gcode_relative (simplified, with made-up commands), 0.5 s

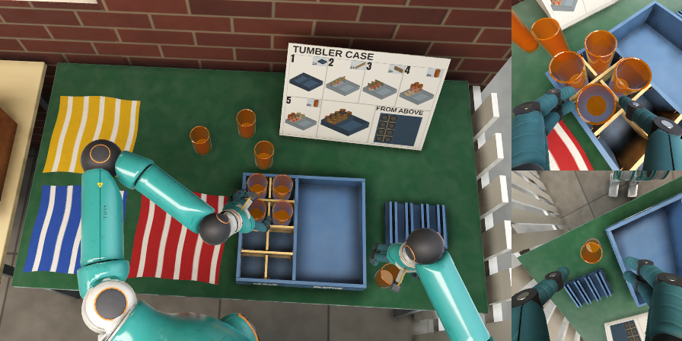R 467 -277 190, 0 0 -100, -6 100 0, 79, tips 0 -49 145, 12 47 147, -12 47 147. L 456 95 101, 56 -14 -82, -29 -96 -3, 63, tips 0 41 145, 12 -39 146, -12 -40 146. Base. Camera 129 -93 1461, 29 17 -94, 47 -88 -1

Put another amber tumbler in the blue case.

T1 G91 G1 X0.0 Y0.0 Z0.0 A0.0 B0.0 C0.0 S79.5
T2 G91 G1 X19.6 Y8.3 Z46.5 A-3.2 B5.9 C9.6 S79.6
T2 M100 (thumb) 0.0 8.1 0.0
T2 M100 (index) 0.0 -8.6 0.0
T2 M100 (middle) 0.0 -7.1 0.0
